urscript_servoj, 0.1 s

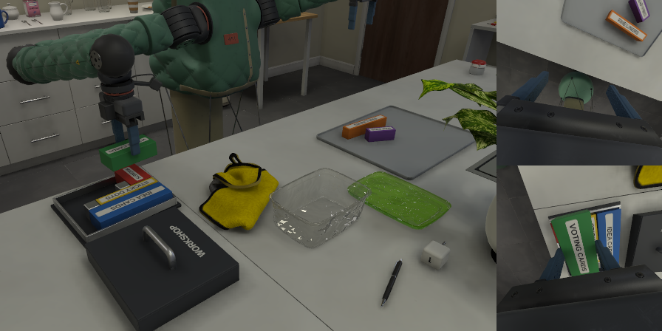R joints 125 97 -111 101 89 -103 -83, 545 -785 139, 0 0 -100, 100 -5 0, 57. L joints 114 41 -89 114 -67 97 -105, 633 97 306, 0 0 -100, 0 -100 0, 110. Torso joints 466. Base. Camera 1334 -1222 573, -59 64 -50, 73 68 0
servoj([2.1745, 1.6942, -1.9404, 1.7626, 1.5448, -1.8021, -1.4436]) # right
rq_move(122) # right
servoj([1.9912, 0.7146, -1.5618, 1.9973, -1.1663, 1.6918, -1.8322]) # left
rq_move(0) # left
set_torso([0.466])
set_base([0.000, 0.000, 0.0000])

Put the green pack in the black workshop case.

servoj([2.1546, 1.7464, -1.9100, 1.7210, 1.5056, -1.8082, -1.5089]) # right
rq_move(145) # right
set_base([0.000, 0.000, -0.0003])
